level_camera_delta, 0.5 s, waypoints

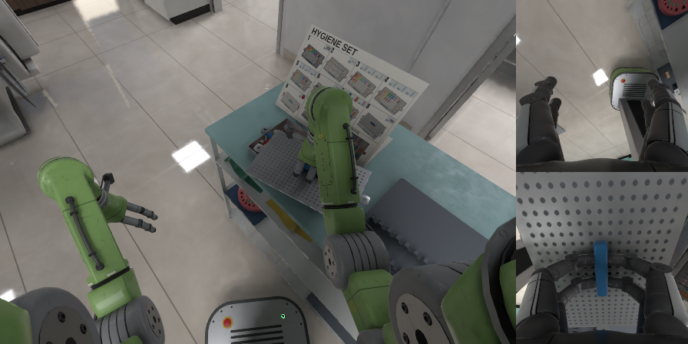R 150 617 395, 1 100 -1, 54 0 84, 11, tips 19 -14 130, 18 13 130, -18 13 130, -18 -14 130. L -367 655 243, 0 100 0, 100 0 10, 126, tips 18 74 147, 18 -74 147, -18 -74 147, -18 74 147. Base. Head -6 57. Camera 1558, 0 84 54, 100 0 0

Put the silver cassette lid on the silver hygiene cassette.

R490498503500499501489t499514491i499477483m499477485r499524484 L500500500500500500500 B500500500
